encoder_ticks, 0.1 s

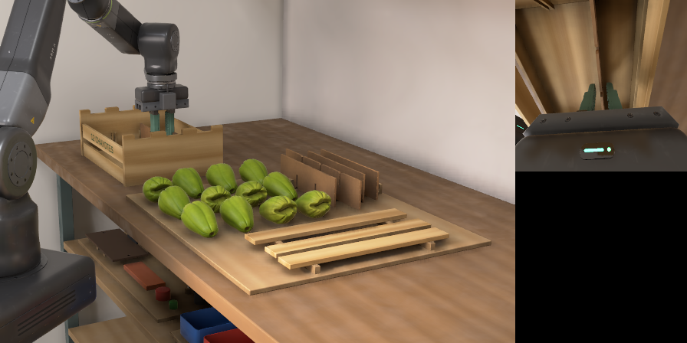R joints -7 45 71 0 64 -45, 635 5 52, 0 0 -100, 79 -61 0, 20. Torso joints 381. Camera -1004 -939 505, 88 38 -27, 40 -92 1
1968,2561,2858,2047,2772,1533,20,381

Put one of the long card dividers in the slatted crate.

1968,2561,2858,2047,2773,1533,24,381
